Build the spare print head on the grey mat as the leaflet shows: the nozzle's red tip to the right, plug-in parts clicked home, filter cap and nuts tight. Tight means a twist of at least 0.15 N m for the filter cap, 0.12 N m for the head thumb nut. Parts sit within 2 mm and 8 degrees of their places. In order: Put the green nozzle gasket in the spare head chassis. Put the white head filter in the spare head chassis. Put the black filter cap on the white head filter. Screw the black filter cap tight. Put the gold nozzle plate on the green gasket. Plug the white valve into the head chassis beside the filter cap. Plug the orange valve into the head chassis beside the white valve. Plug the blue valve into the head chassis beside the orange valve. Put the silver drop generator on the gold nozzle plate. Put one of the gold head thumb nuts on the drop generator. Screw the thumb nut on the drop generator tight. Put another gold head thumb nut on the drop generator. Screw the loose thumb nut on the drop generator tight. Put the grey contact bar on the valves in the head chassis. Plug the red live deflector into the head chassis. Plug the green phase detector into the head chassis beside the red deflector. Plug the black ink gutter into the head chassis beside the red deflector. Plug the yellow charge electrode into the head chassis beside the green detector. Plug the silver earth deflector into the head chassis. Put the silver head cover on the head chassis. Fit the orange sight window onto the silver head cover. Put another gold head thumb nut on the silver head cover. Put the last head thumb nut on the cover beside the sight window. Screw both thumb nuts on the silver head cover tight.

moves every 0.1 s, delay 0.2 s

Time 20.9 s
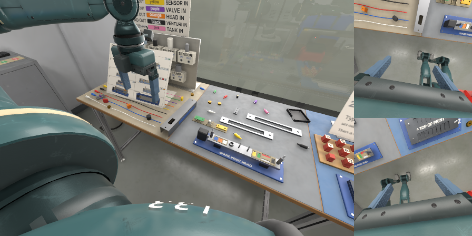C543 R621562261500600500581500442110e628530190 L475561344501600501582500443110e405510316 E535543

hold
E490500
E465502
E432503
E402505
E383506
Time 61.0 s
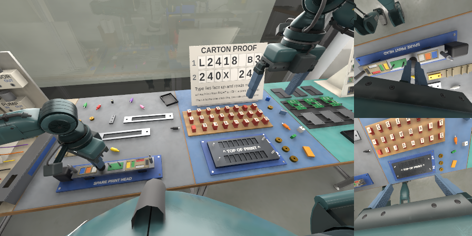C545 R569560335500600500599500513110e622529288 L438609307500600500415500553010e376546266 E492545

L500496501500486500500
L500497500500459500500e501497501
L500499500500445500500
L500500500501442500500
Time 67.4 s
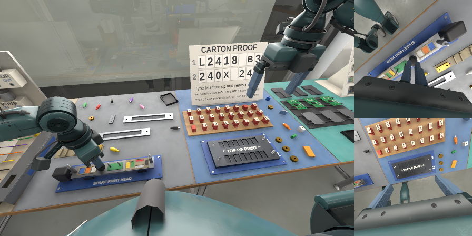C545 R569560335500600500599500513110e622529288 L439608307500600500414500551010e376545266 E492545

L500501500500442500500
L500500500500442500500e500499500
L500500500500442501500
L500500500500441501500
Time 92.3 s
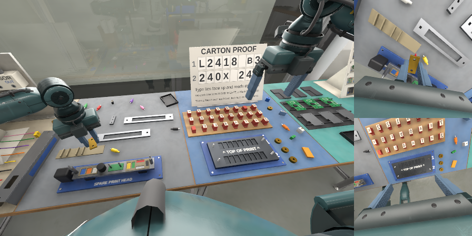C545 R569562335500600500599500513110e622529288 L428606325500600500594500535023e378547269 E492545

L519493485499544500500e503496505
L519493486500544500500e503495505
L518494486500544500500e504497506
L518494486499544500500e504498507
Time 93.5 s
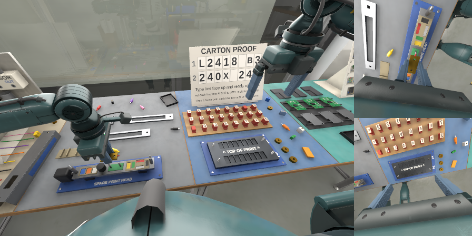C545 R569562335500600500599500513110e622529288 L449604309499600500515500401023e383546276 E492545

L500505500
L500502500
hold
hold
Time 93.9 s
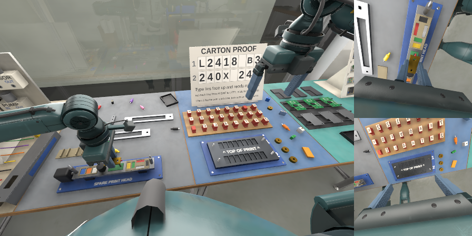C545 R569561335500600500599500513110e622529288 L450608308499600500515500401023e383548276 E492545

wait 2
L499500500500501499500
L499501499
hold
L500500500
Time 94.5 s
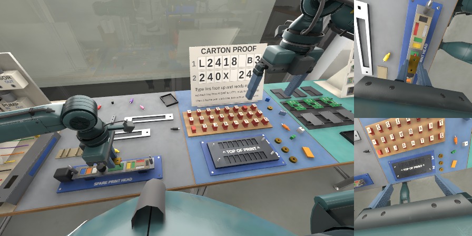C545 R569561335500600500599500513110e622529288 L449609308500600500514500401023e382548275 E492545

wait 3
L500501500
L500503500500499500500
L500505500
L500505500
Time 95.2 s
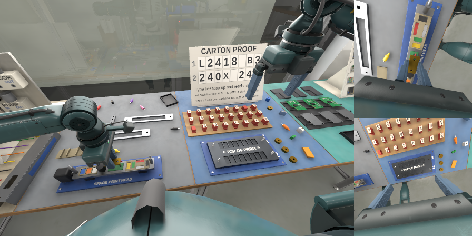C545 R569562335500600500599500513110e622529288 L449609308500600500515500401023e382548275 E492545

L500505500
L500505500
L500506500
L500506500
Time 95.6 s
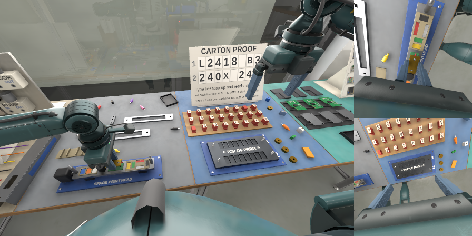C545 R569562335500600500599500513110e622529288 L449612308500600500515500401023e382549275 E492545

L500505500
L500505500
L500505500
L500505500
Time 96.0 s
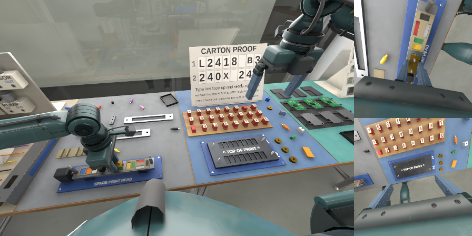C545 R569562335500600500599500513110e622529288 L449614308500600500515500401023e383551275 E492545

L500505500
L500505500
L500504500
hold
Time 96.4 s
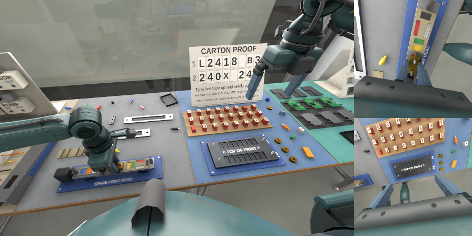C545 R569562335500600500599500513110e622529288 L449616308500600500515500401023e383552275 E492545

hold
L500500500
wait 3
L500500500500500500510
L500500500500500500508
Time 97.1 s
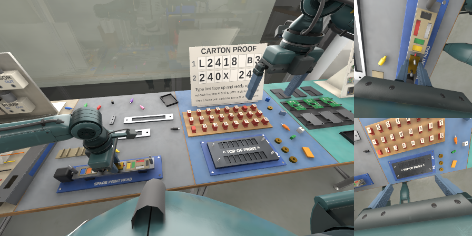C545 R569562335500600500599500513110e622529288 L449616308500600500515500401023e383552275 E492545

hold
hold
L500499500
L500488500
L500474501
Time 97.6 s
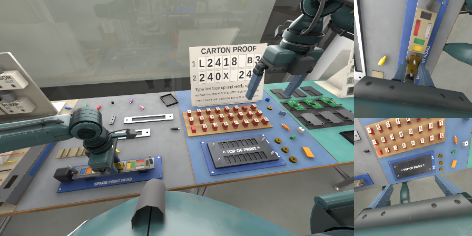C545 R569562335500600500599500513110e622529288 L449616308500600500515500401031e383552275 E492545

L502463502500498501500
L506459503500496501500
L522471511500495500500
L539488520500494500503
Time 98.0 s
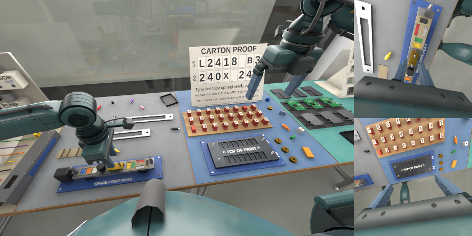C545 R569561335500600500599500513110e622529288 L451601309500600500518500402031e383546277 E492545

L547499525499494500500e541499540
L549501525500494500500e543498536
L548501524501494500500e544500531
L546502524501495500500e544501526
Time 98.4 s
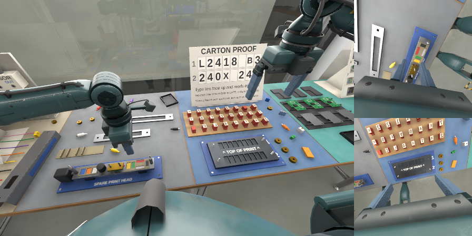C545 R569562335500600500599500513110e622529288 L470599319500600500527500404034e400545293 E492545

L537502520500496500500
L527502514500497500503
L515501508501498499500
hold
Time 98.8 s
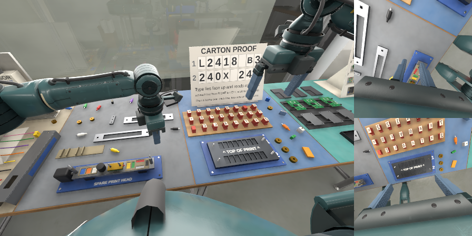C545 R569561335500600500599500513110e622529288 L487599327499600499533499406034e417545302 E492545

L501500501
hold
hold
hold
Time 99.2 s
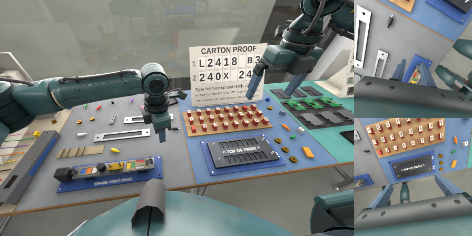C545 R569561335500600500599500513110e622529288 L488599328500600500534500406037e418545302 E492545

hold
B500499500
B500497500
B500494500
L500500500 B500491500
B500488500
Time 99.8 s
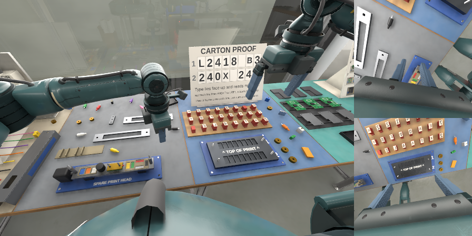C545 R569561335500600500599500513110e622529288 L488599328500600500534500406037e418545302 E492545

B500486500
B501484500
B501481500
B500478500
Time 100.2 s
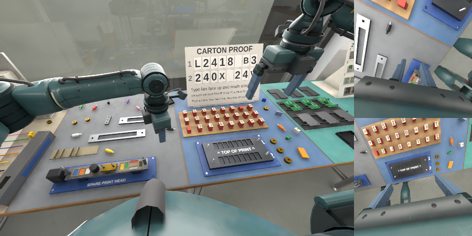C545 R569561335500600500599500513110e622529288 L488599328500600500534500406037e418545302 E492545

B500476500
B501474500
B501473500
B500471500
